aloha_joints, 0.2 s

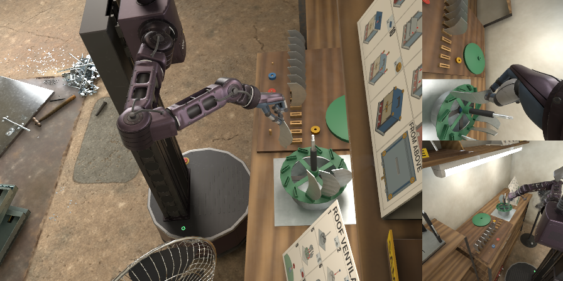R joints 69 102 -73 134 60 -44 0, 401 -350 248, 34 -37 -87, 79 61 5, 0, tips 13 32 104, 14 42 105, 6 37 54, -8 35 49, -18 35 44. Torso joints 758. Base. Camera 379 -1284 1356, -13 62 -77, 98 -2 -18
[1.202, 1.774, -1.274, 2.346, 1.050, -0.761, 0.003, 0.00, 0.013, 0.032, 0.104, 0.014, 0.042, 0.105, 0.006, 0.037, 0.054, -0.008, 0.035, 0.049, -0.018, 0.035, 0.044, 0.758, 0.000, 0.000, 0.000]

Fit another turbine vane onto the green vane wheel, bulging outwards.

[1.271, 1.853, -1.322, 2.317, 1.045, -0.784, 0.045, 0.00, 0.013, 0.039, 0.102, 0.015, 0.035, 0.103, 0.006, 0.037, 0.054, -0.008, 0.035, 0.049, -0.018, 0.035, 0.044, 0.760, 0.000, 0.000, 0.000]
